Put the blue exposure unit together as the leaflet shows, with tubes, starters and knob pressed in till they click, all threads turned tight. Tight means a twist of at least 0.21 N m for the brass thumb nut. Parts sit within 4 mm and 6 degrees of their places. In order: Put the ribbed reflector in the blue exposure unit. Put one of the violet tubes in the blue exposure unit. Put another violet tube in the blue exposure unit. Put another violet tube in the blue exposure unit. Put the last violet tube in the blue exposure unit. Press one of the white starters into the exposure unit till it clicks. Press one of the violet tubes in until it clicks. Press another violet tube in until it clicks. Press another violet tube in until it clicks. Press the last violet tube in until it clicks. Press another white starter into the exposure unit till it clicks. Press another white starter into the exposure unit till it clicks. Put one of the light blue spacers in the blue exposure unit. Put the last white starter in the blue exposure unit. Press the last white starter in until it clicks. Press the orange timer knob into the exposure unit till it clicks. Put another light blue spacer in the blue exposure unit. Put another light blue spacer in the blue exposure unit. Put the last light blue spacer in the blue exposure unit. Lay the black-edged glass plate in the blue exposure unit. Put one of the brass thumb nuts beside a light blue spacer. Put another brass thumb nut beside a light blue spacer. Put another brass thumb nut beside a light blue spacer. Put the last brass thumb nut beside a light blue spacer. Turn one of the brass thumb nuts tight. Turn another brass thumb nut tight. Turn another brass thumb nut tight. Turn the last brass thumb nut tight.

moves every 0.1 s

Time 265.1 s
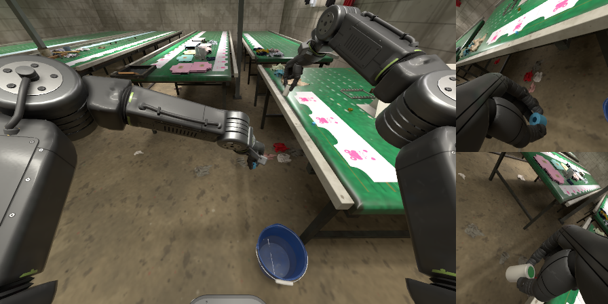C542 R553549396500600500465500594007t513525604i513553605m506538552r491536547l482535543e571528306 L519591339500600500437500423010t513473604i520451605m505451605r491464547l482465542e430524306 E500542

B487446502
B488453502
B490462502
B493472501
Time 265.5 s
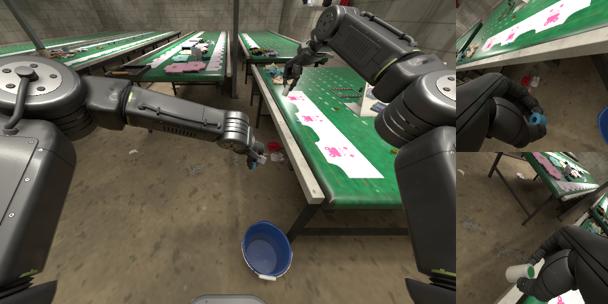C542 R553549396500600500465500594007t513525604i513553605m506538552r491536547l482535543e572528306 L519591339500600500437500423010t513473604i520451605m505451605r491464547l482465542e431524306 E500542

L497499499 B496482500
hold
B500495500
B500488500
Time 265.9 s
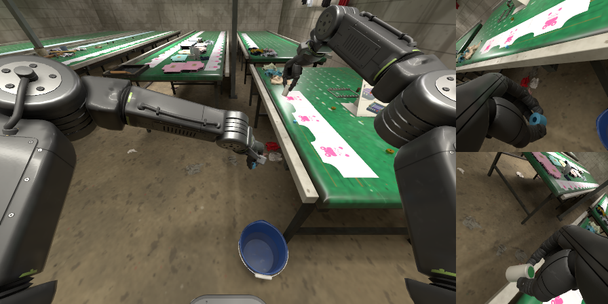C542 R553549396500600500465501594007t513525604i513553605m506538552r491536547l482535543e575528305 L519591339500600500437500423010t513473604i520451605m505451605r491464547l482465542e434524305 E500542

B500478501
Lt501486495m500507496 B500470500
B500462500
B500456500
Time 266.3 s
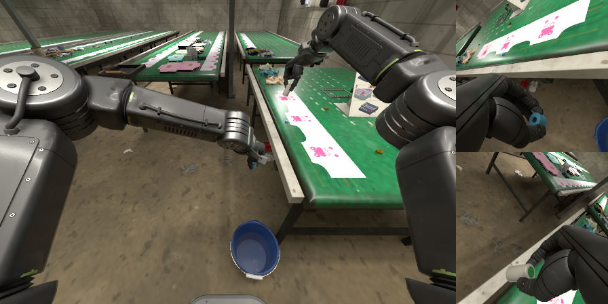C542 R554549396500600500465500594007t513525604i513553605m506538552r491536547l482535543e573528305 L519591339500600500437500423010t512473604i520451605m505450605r491464547l482465542e432524305 E500542

B500450500
B500445500
B500440500
B500437500
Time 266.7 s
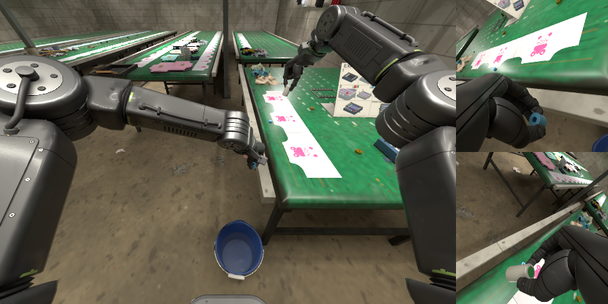C542 R553549396500600500465500594007t513525604i513553605m506538552r491536547l482535543e572528305 L519591339500600500437500423010t512473604i520451605m505450605r491464547l482465542e431524305 E500542

B500435500
B500434500
B500434500
B500436501
